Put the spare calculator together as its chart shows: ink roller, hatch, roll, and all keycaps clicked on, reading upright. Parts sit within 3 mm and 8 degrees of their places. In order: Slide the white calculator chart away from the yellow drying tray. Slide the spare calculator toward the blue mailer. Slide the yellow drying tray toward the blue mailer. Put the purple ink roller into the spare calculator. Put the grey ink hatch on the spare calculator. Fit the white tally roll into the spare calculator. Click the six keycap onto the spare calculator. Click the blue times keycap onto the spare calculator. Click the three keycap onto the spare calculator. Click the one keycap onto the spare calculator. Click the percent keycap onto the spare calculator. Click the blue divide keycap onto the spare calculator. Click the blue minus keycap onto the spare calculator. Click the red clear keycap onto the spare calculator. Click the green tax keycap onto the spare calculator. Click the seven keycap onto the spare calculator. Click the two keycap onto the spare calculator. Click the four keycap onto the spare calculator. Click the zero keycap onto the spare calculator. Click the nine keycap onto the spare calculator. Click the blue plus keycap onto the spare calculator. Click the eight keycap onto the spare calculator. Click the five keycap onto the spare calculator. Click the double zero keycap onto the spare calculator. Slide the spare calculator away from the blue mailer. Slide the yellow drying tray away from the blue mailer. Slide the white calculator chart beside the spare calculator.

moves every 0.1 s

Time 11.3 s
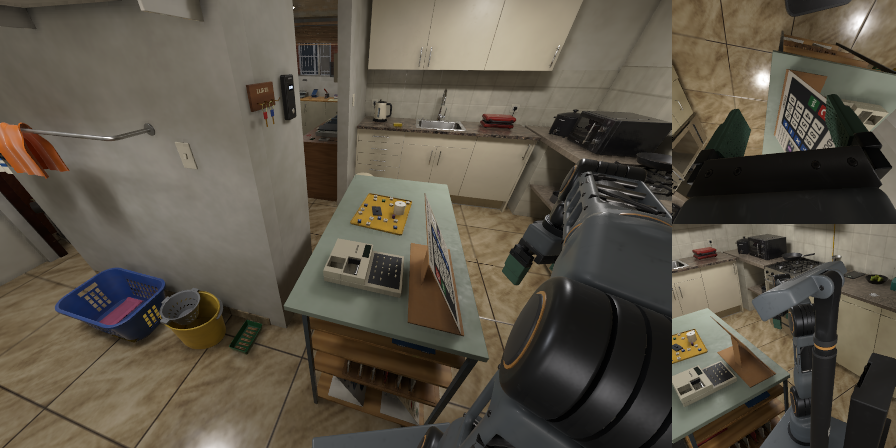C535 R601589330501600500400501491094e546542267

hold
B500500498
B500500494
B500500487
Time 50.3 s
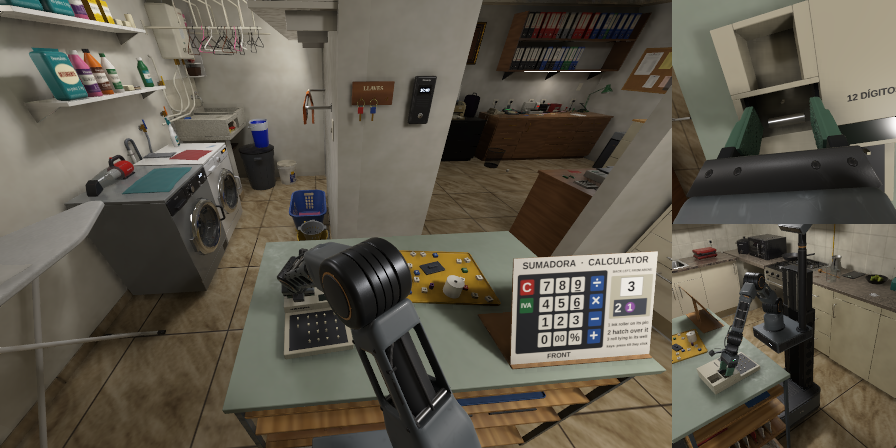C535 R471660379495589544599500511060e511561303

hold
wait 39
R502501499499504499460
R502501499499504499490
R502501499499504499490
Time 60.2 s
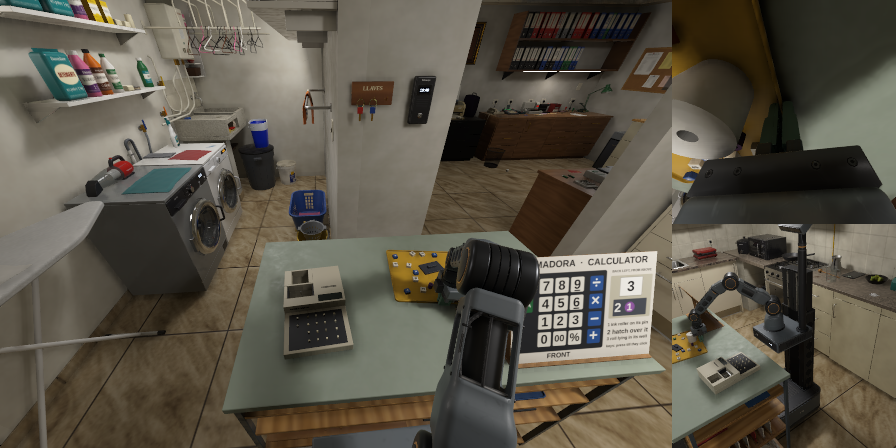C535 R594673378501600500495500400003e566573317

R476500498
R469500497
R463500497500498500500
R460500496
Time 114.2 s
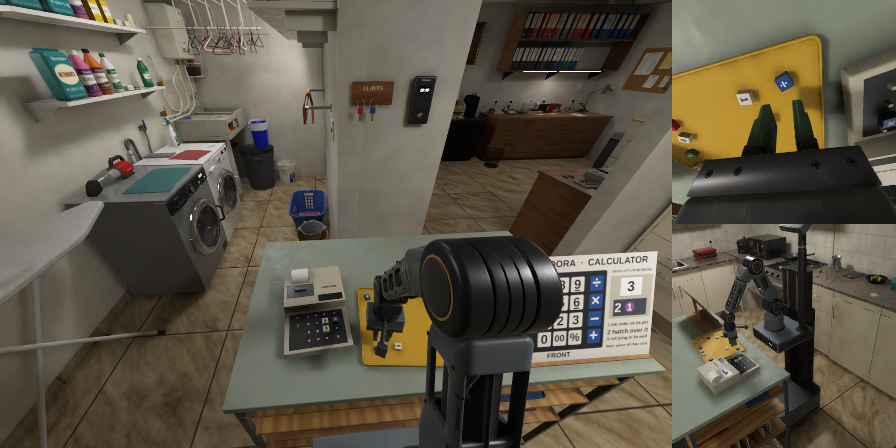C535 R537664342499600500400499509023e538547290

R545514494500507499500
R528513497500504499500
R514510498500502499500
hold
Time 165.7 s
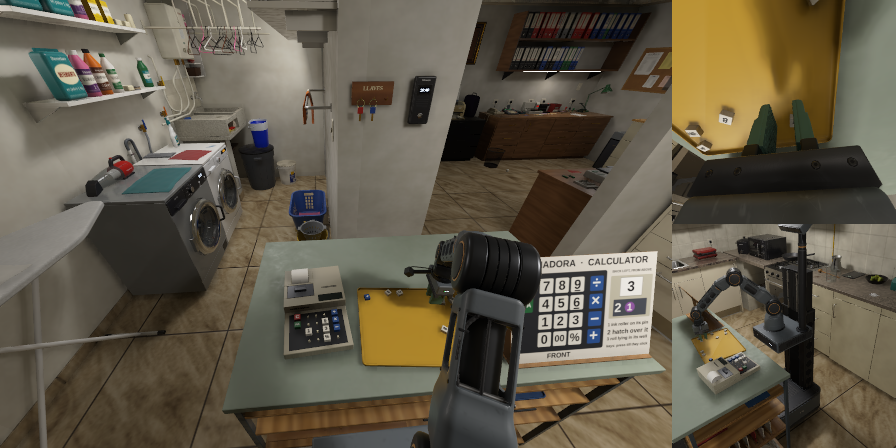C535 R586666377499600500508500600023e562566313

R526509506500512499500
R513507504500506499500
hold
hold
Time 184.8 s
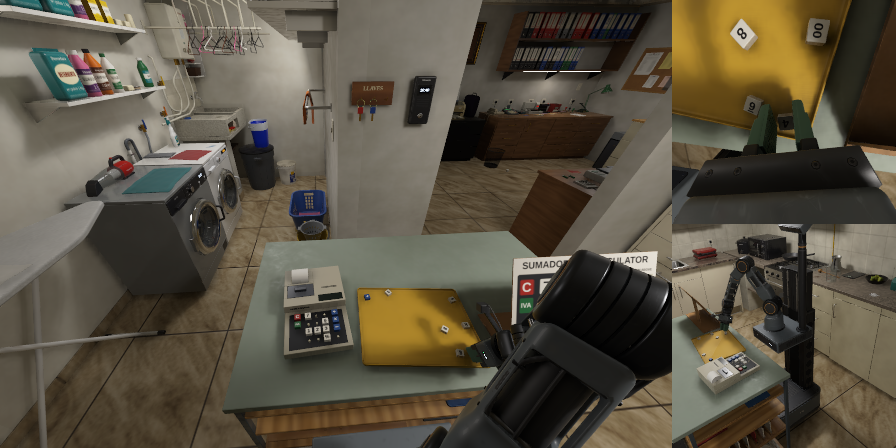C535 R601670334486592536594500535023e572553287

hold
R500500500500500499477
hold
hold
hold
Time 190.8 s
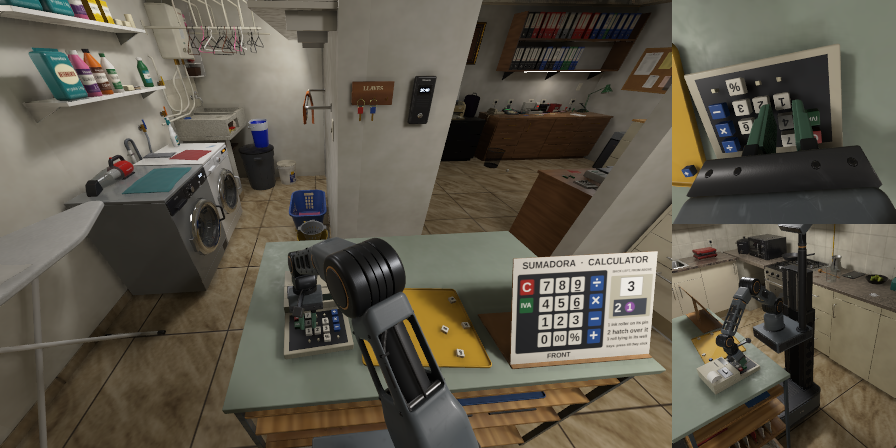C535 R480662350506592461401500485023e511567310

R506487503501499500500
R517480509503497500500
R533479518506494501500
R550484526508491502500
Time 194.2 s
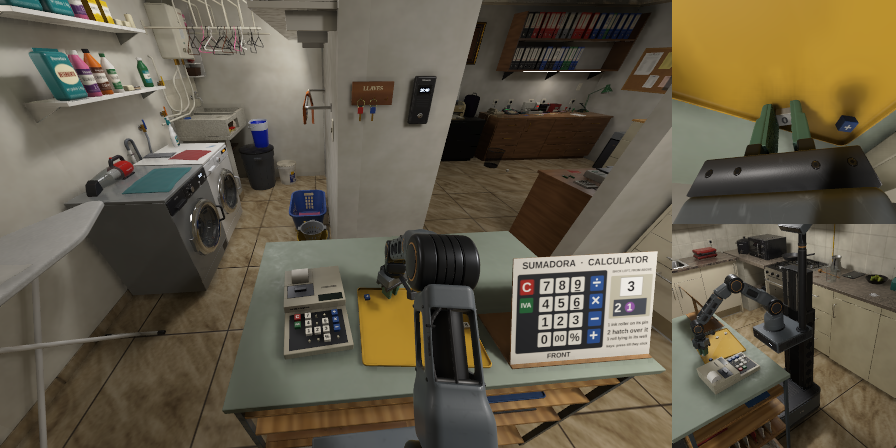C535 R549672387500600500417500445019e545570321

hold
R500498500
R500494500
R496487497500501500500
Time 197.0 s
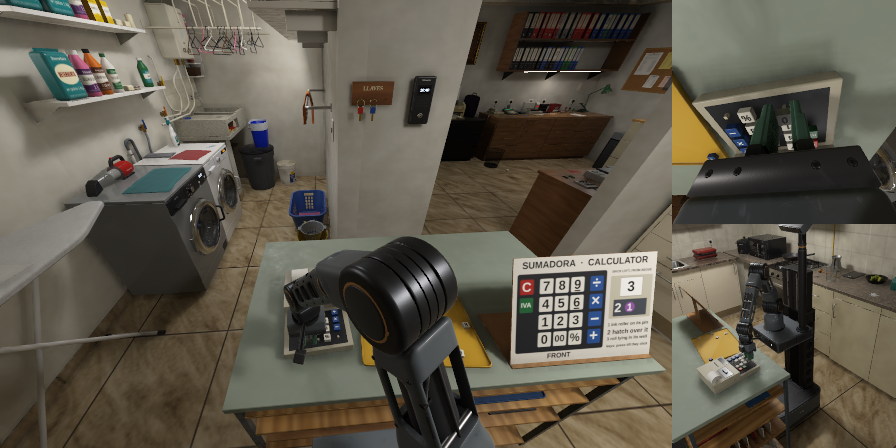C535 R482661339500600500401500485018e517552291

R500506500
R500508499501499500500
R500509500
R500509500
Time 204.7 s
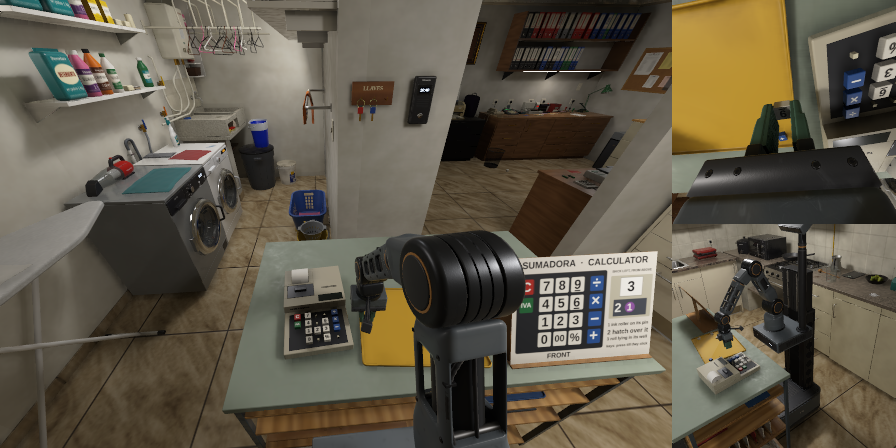C535 R520658355501600500400501495018e534550294

R436503518500494500500
R440505516500494500500
R449506514500494501500
R462507511500496501500
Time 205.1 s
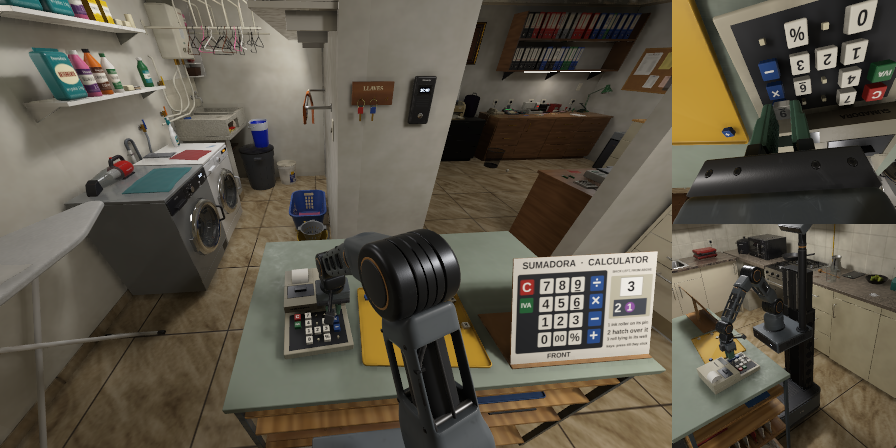C535 R497659361501600500401501487018e523555301

R476508507500498501500
R488506504
R496503502
hold
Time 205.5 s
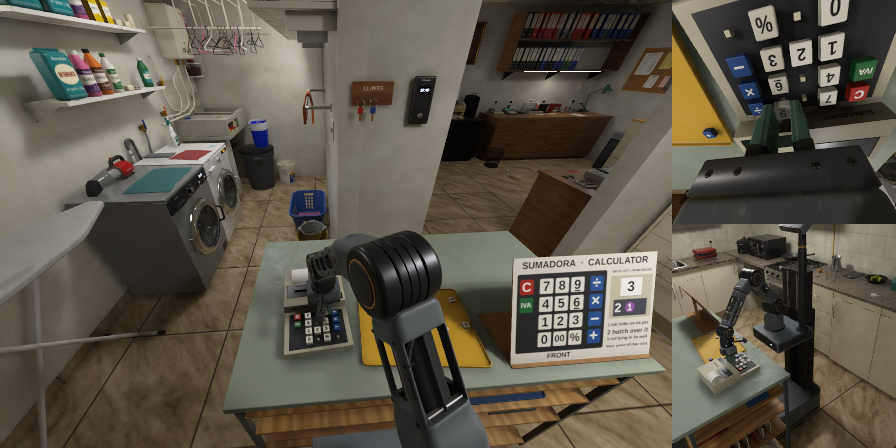C535 R492661363500600500401500485018e520558304

hold
R500500500
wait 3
R500503499501499500500
R500506499
R500508500
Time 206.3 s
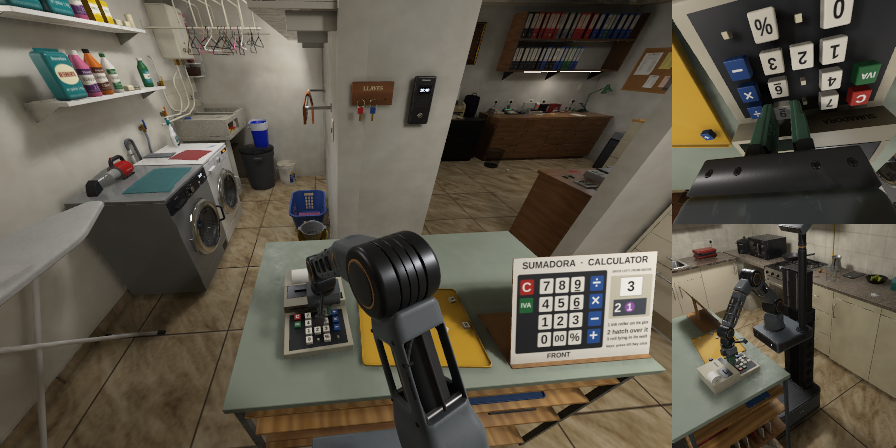C535 R492663363500600501401500485018e519558304

R500508500
R500509500
R500510500
R500510500
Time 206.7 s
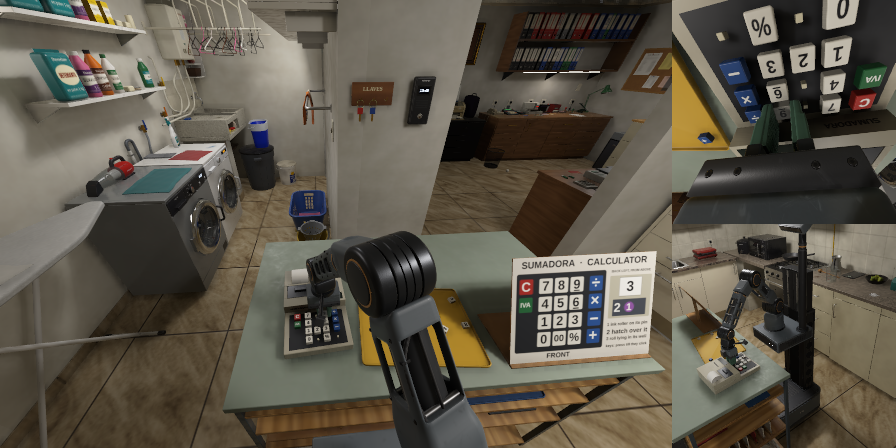C535 R491665363500600501401500485018e519560306

hold
hold
R500504500
R500500500
R500499500
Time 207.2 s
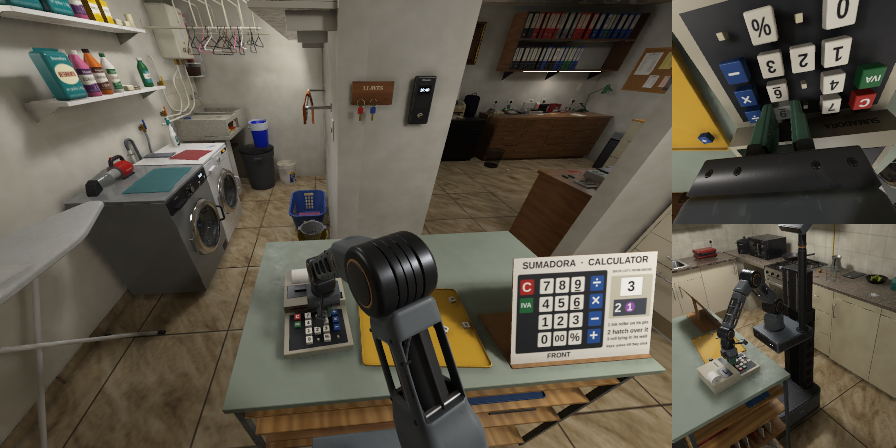C535 R492664363500600501401500485018e519559305

hold
hold
R500499501500500500510
R500499501500500500505
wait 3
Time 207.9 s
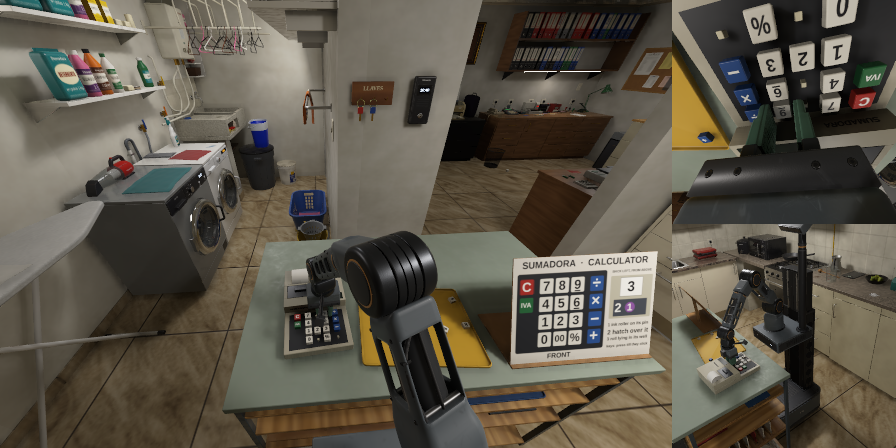C535 R492664363500600501401500485023e519559305

hold
R500498499
R500494499
R503484501500503500500
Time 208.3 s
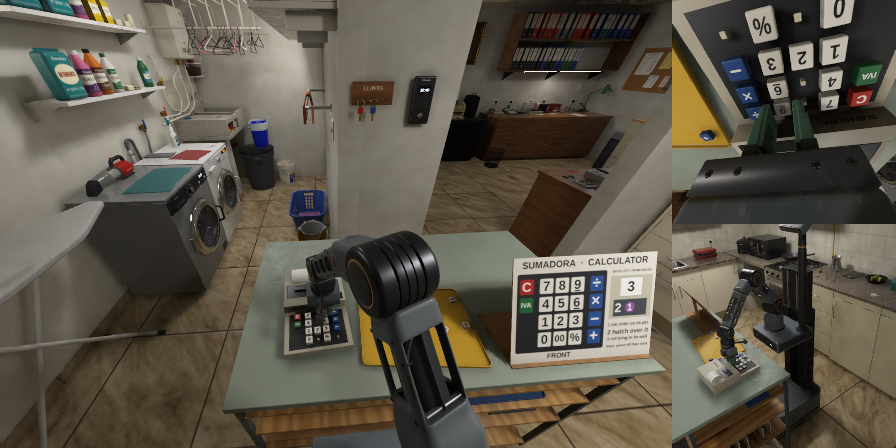C535 R492662363500600501401500485023e519559304

R508472505500509500500
R518468511500521500500
R531472518499537500500
R540483523499548500500
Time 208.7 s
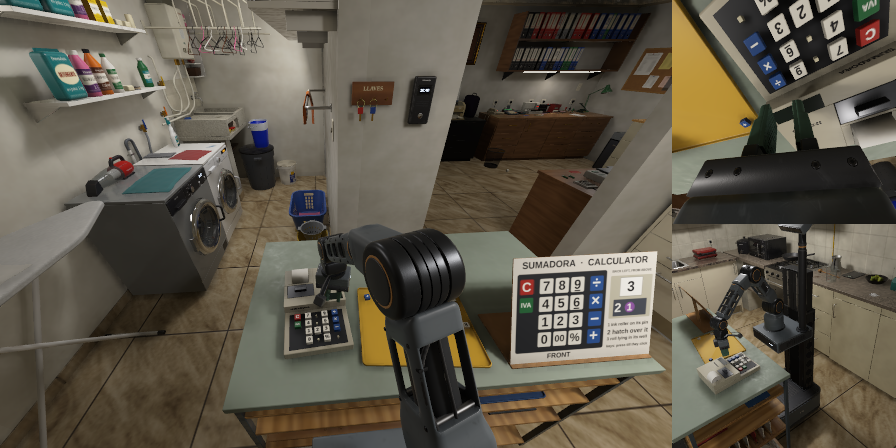C535 R502650369500600500403500526023e525555301

R544495524500551499500
R543507524500551499500
R543518524500551500500
R539528522500546500500
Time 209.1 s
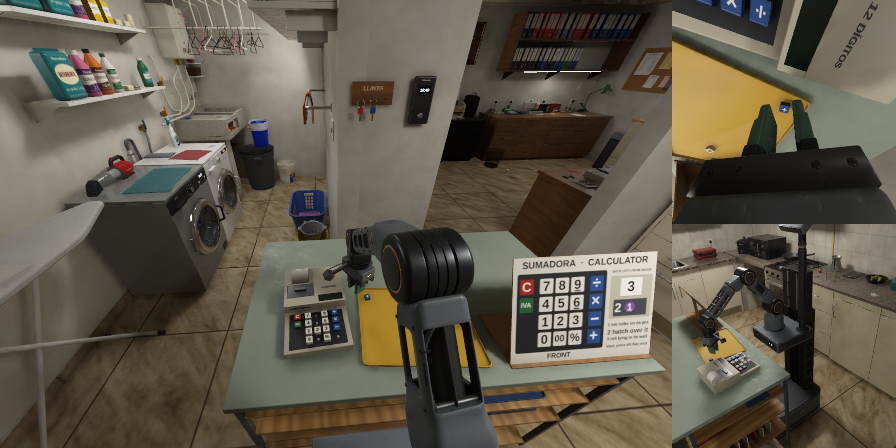C535 R520654379500600500447500585023e531558308

R531536517500537499500
R520535511501524499500
R510527505501511499500
R503515501501503500500
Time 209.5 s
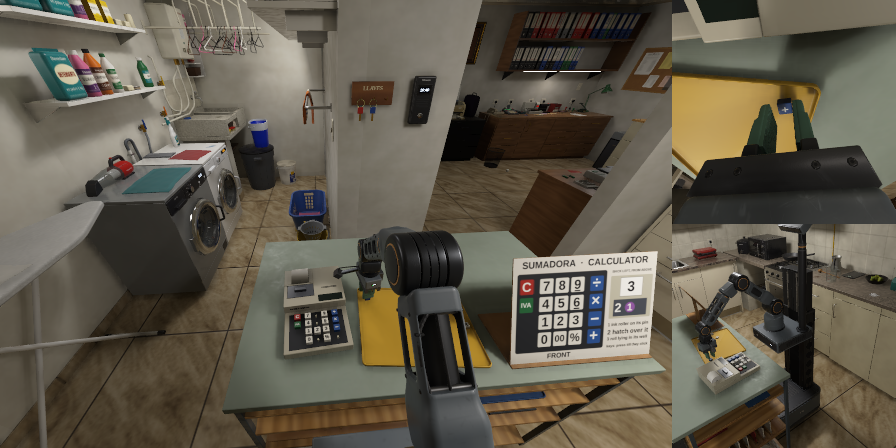C535 R528667383500600500475500597023e534565316

R500507500500501500500
hold
hold
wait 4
R500504500500502500500
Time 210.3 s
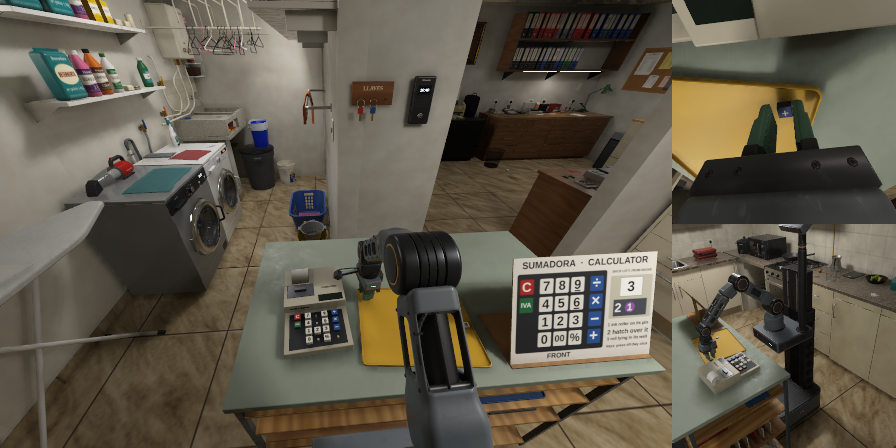C535 R528668383500600500476500597023e534566317

R500507501500504500500
R500508501
R500507500
R500505499
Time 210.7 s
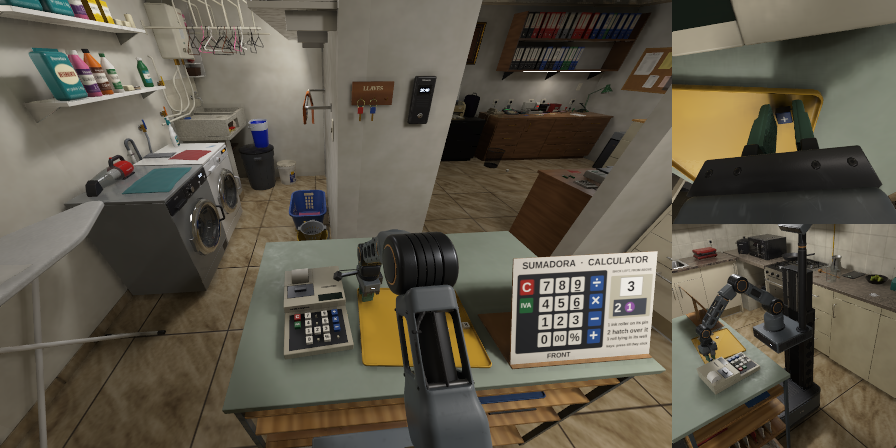C535 R528671383500600500479500598023e534568319

R500502500
hold
hold
R500500500500500500477
hold
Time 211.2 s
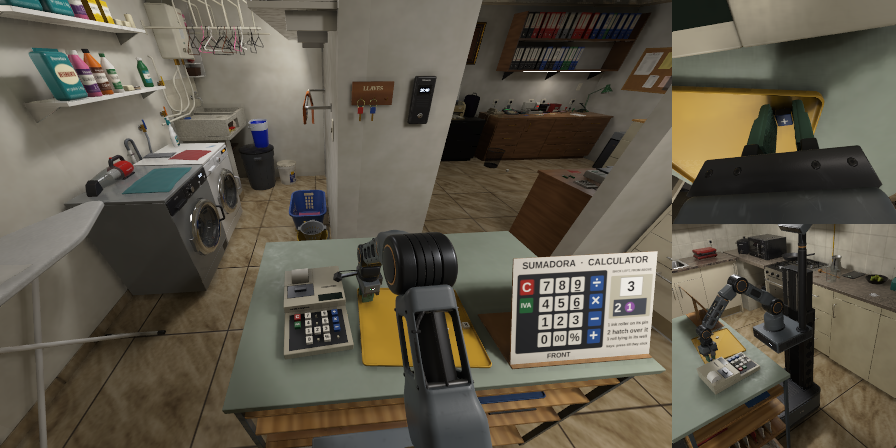C535 R528672383500600500479500598023e534568319

hold
hold
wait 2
R500499500
R500495500
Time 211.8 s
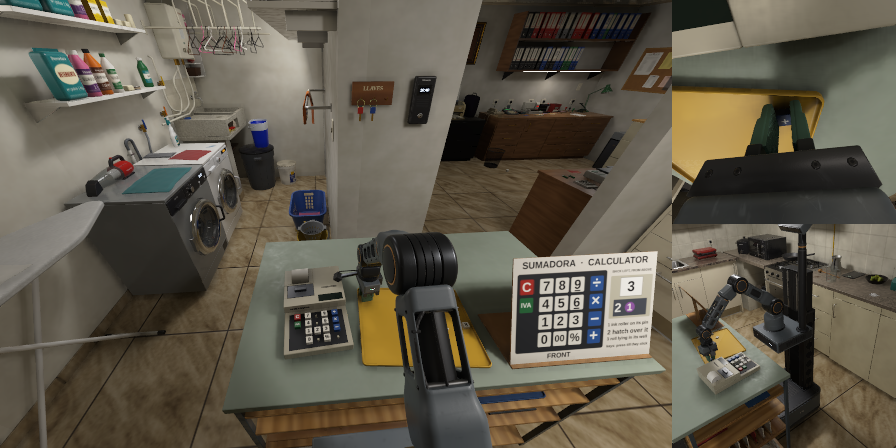C535 R528672383500600500479500598018e534568319

R500490498500499500500
R496482492500492500500
R491475484500483500500
R483475472500470500500
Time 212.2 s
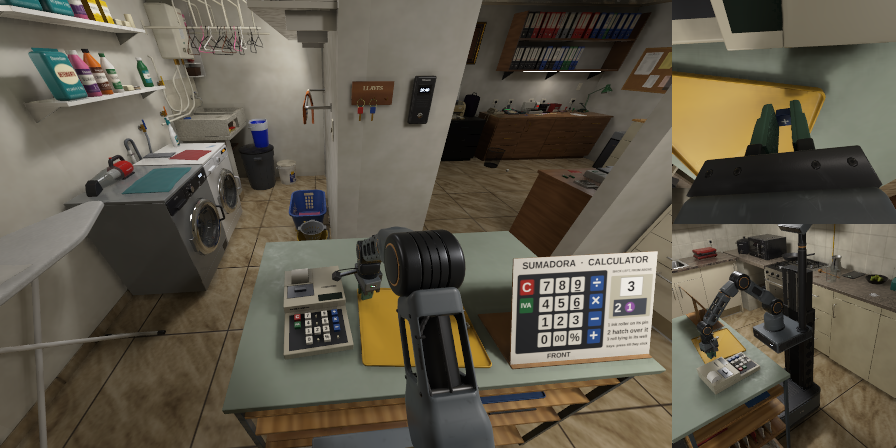C535 R526665380500600500467500595018e534563314

R476480461500459500500
R474486456499454500500
R474491455499453500500
R474496455499453501500
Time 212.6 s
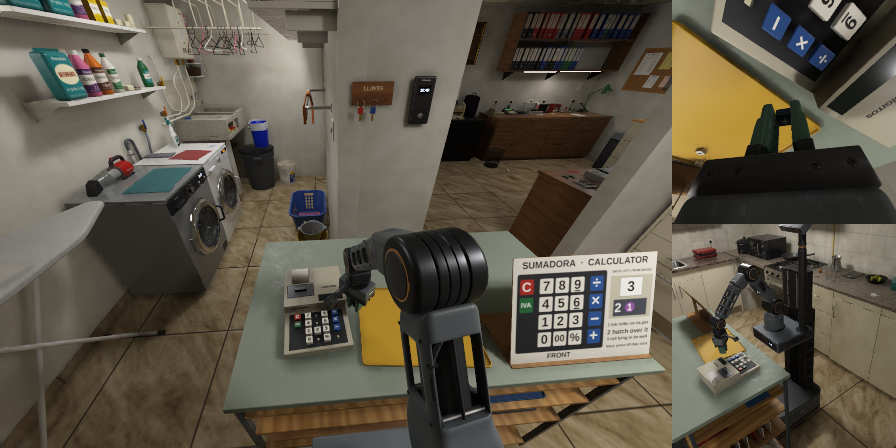C535 R515658362501600501417500556018e530553300

R474499456499454501500
R476502461499458500500
R480506467499465500500
R487508477499476500500
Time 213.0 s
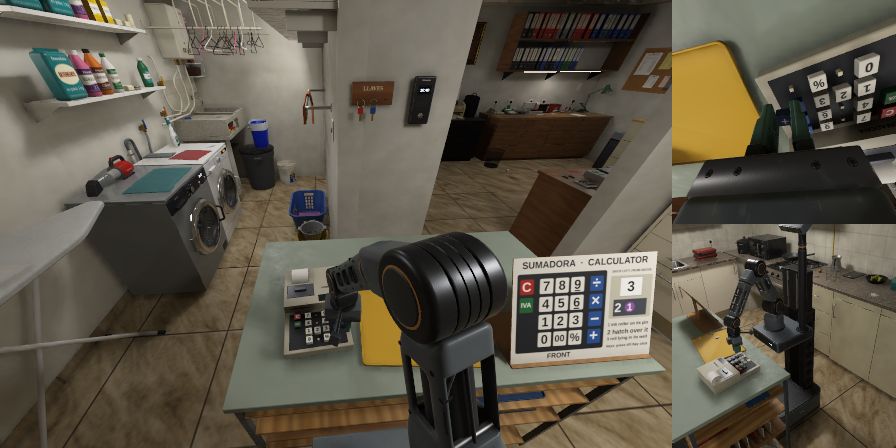C535 R505659345501600500400501498018e528549291

R493508487500486501500
R497505495500494501500
hold
hold
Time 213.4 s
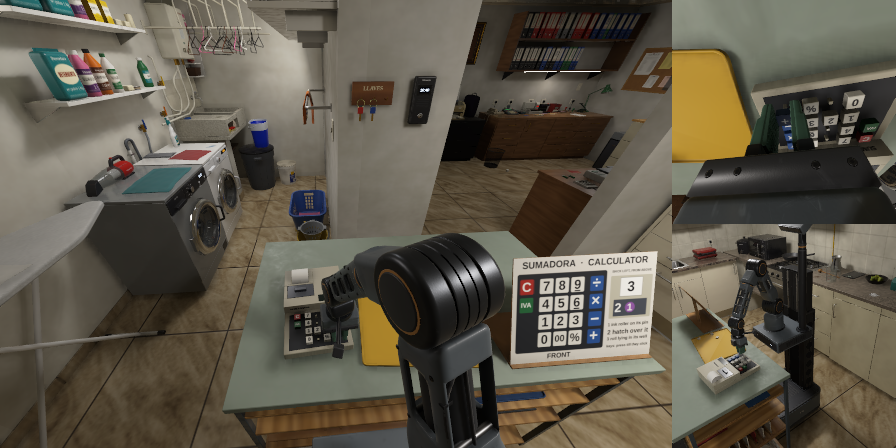C535 R503661342500600500401500485018e527549290

R500500500
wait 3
R500502499
R500505498501501500500
R500507498
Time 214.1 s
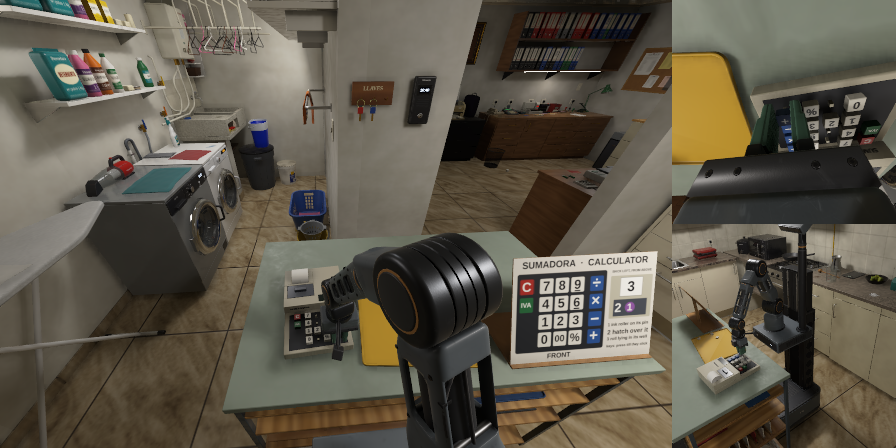C535 R503662341500600501401500486018e526549290

R500508499
R500509500
R500511500
hold
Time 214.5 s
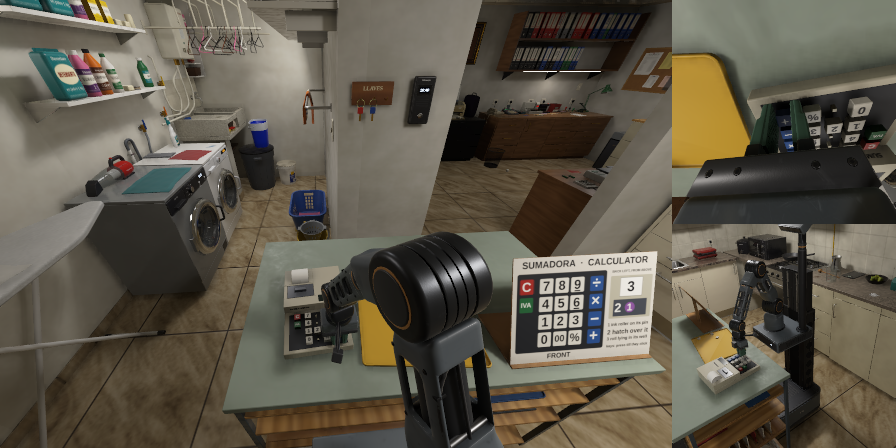C535 R503665342500600502401500486018e525550292

hold
hold
R501502499
R500499500
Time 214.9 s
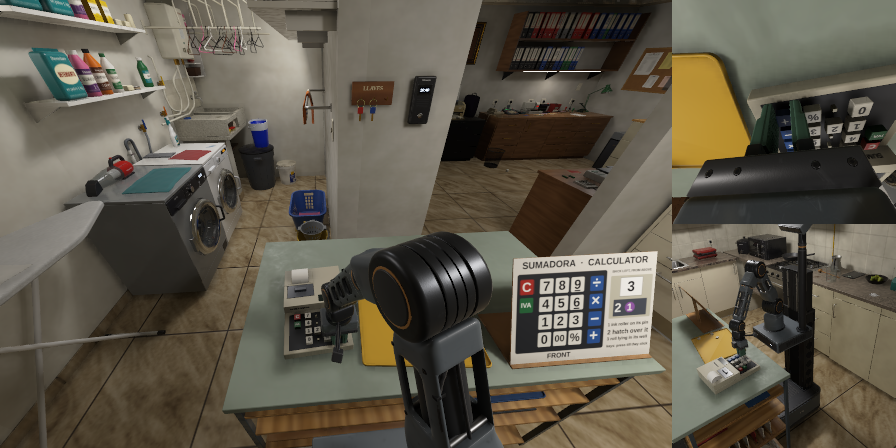C535 R503665342500600501401500486018e526550292

hold
hold
R500498500500500500510
R500498500500500500505
hold
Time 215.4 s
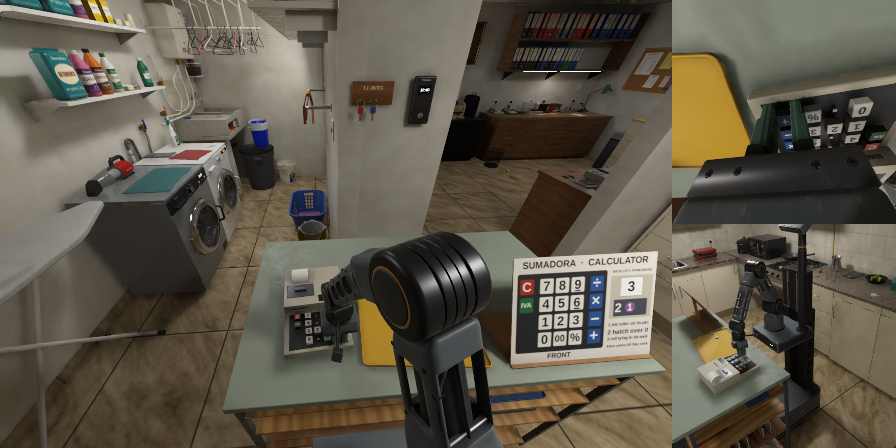C535 R503665342500600501401500486021e525550292

hold
hold
R500496500
R503493500
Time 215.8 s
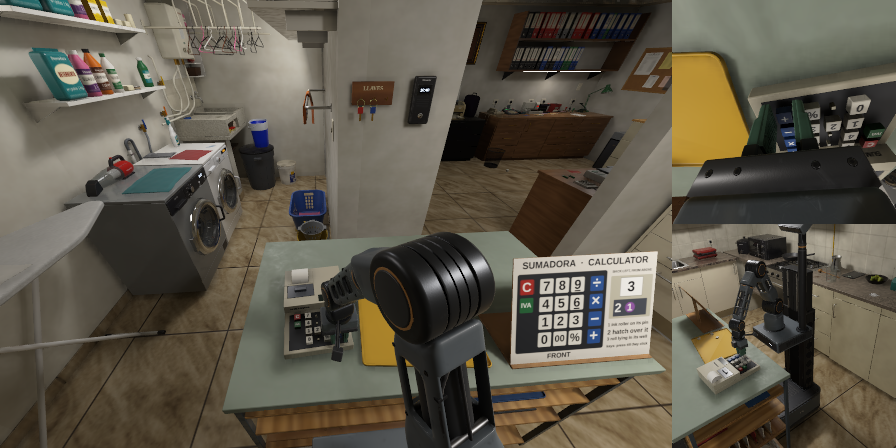C535 R503664342500600501401500486023e526550292

R517490501498504500500
R534490503495509499500
R552492505492514500500
R563496506491518500500
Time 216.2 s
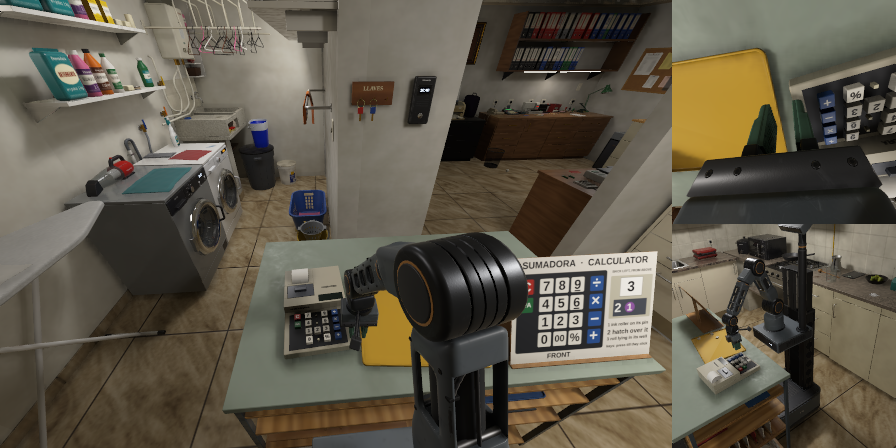C535 R520660343499600493400499501023e532548291

R569499507490519500500
R570502507489519501500
R570503507490519502500
R570505506490519502500
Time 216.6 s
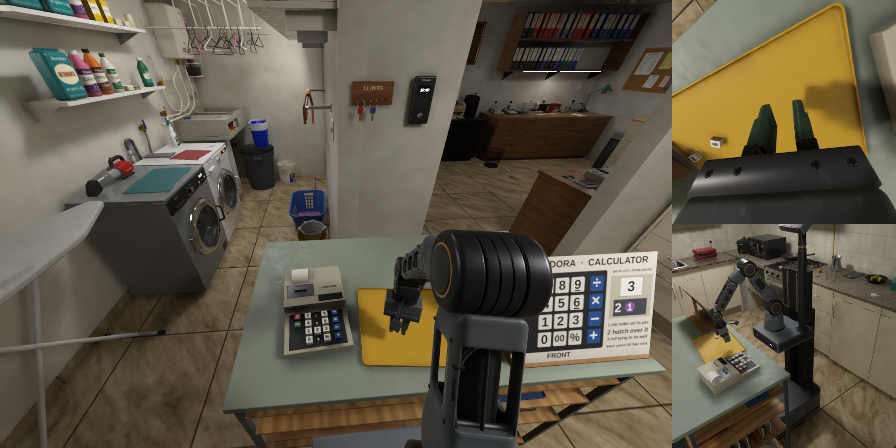C535 R550660346492597479404499529023e544551297

R569506507490519502500
R568508507491519503500
R561510507492517503500
R551511505493514503500
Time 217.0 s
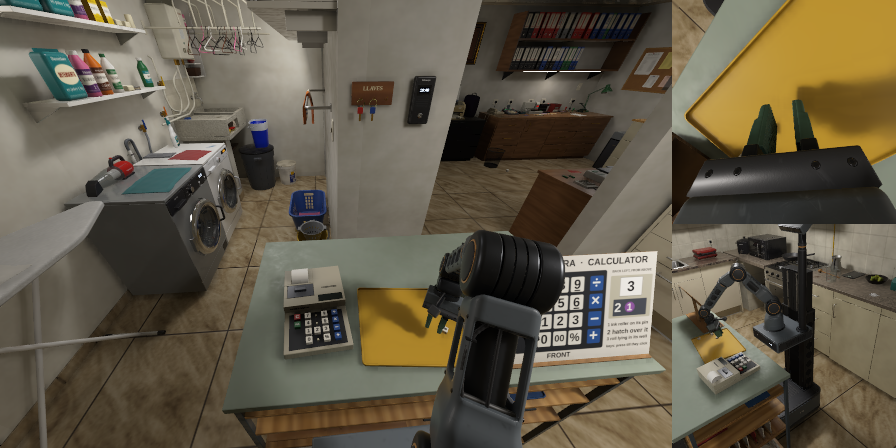C535 R577664349481593470415500553023e559559306

R535511504496510502500
R520510503498506501500
R508506501
hold
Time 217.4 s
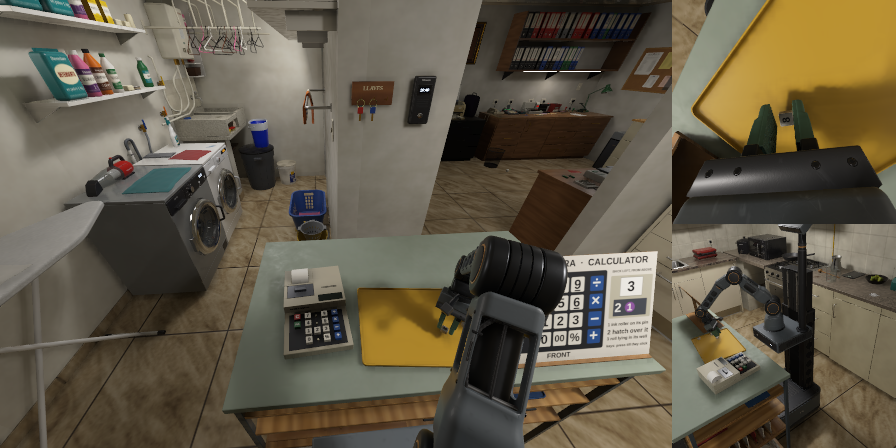C535 R585667350476592469420500560023e567565310

R501500500
hold
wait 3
R500504501500501500500
R500508501500503500500
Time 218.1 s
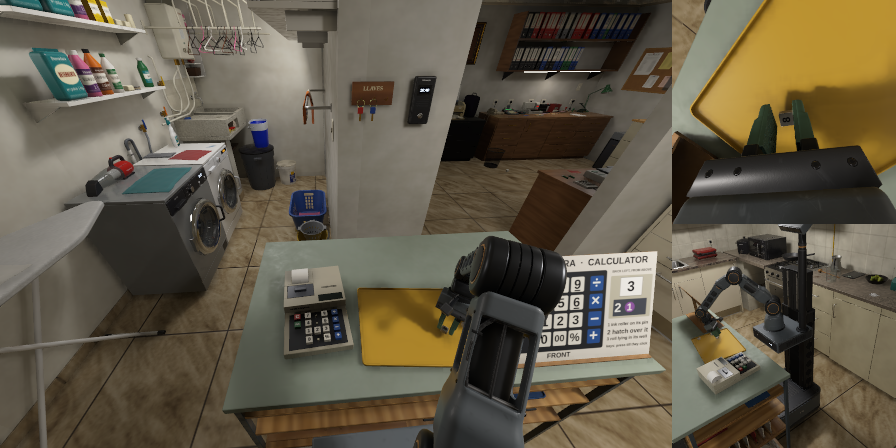C535 R585668350476592469420500560023e567565310

R500509501
R500507500
R500504500
hold
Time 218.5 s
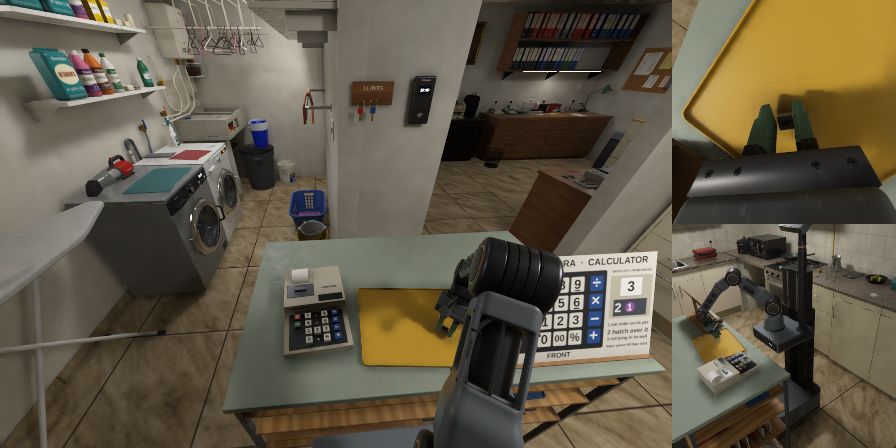C535 R585670350476592469421500562023e568567311

hold
R500500500500500500477
hold
hold
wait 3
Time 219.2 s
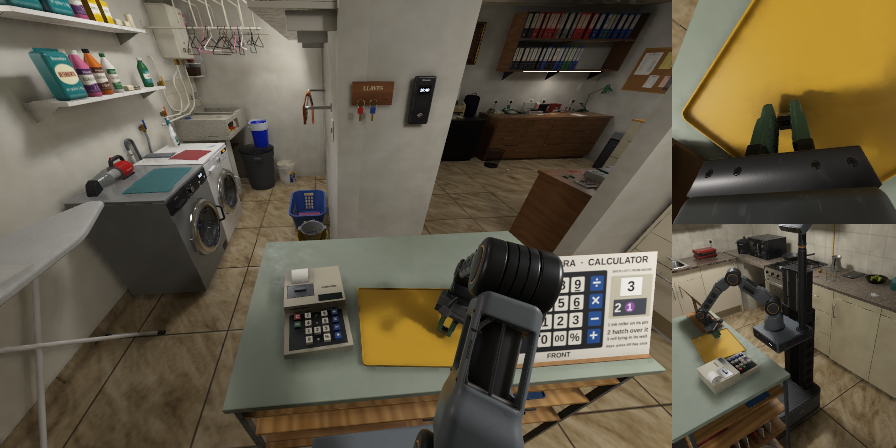C535 R585670350476592469421500562018e568567311

R500499500
R500496500
R498491500500499500500
R490484500500492500500
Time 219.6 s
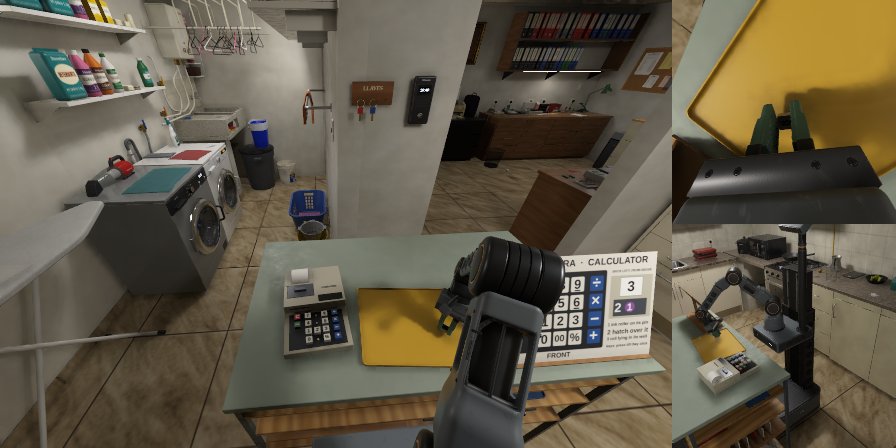C535 R584668350476592469420500560018e567566310

R478479501500484500500
R461480503500472500500
R448483504499463500500
R441487504499458500500
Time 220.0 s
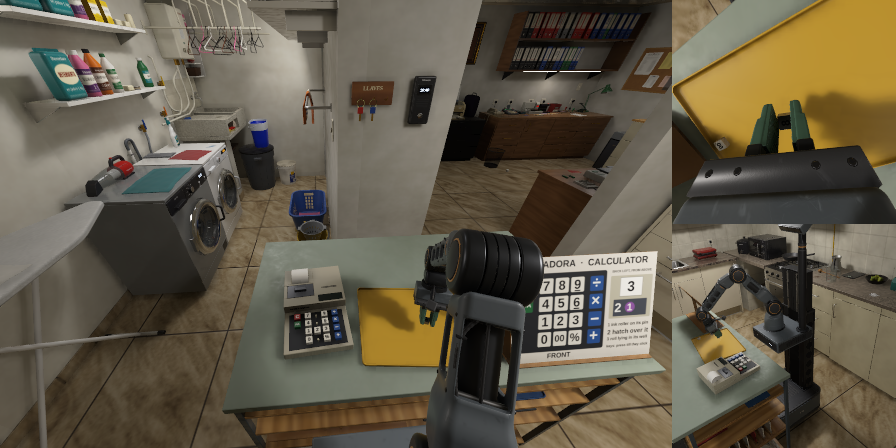C535 R566660352493592461402501519018e555560309

R440490505500457500500
R440493506500456501500
R439495506500456501500
R439496506500456501500
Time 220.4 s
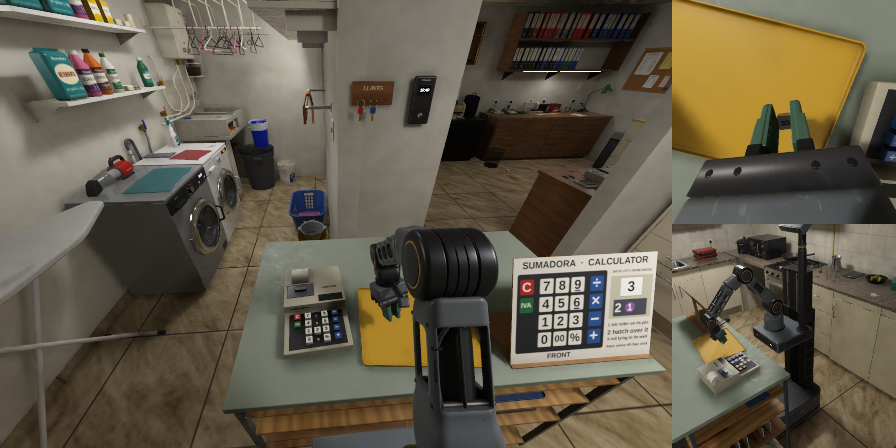C535 R540657354518592465411500454018e538557307

R439497507500456500500
R439499508500456500500
R439500508500456501500
R438501509500457501500
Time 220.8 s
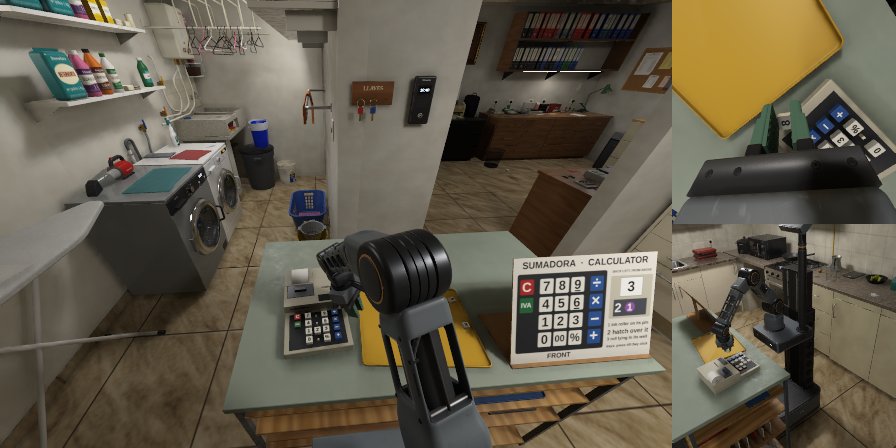C535 R513656357536592484458500409018e523558305

R439503509500458501500
R446505507500463501500
R456506506500469501500
R471507505500479500500
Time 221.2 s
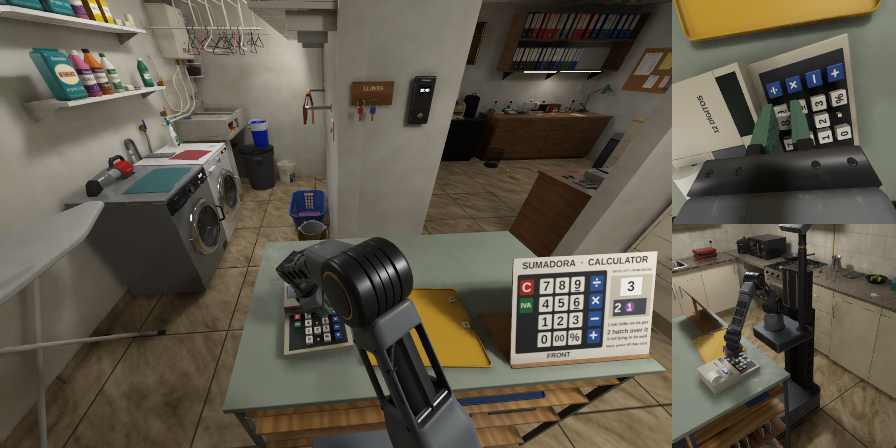C535 R491658360539592503509500400018e511561303

R484507503500489500500
R494505501500496501500
hold
R500500500500500500500
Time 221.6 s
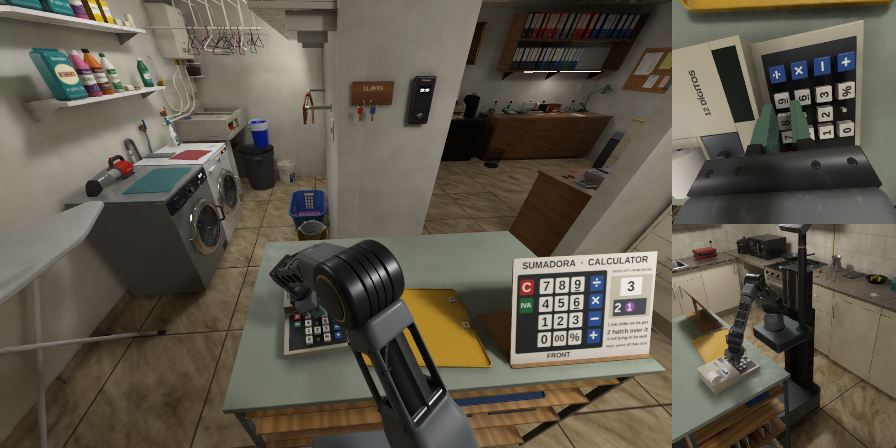C535 R489660361539592506515500401018e509563304

hold
hold
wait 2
R500503500
R499506501
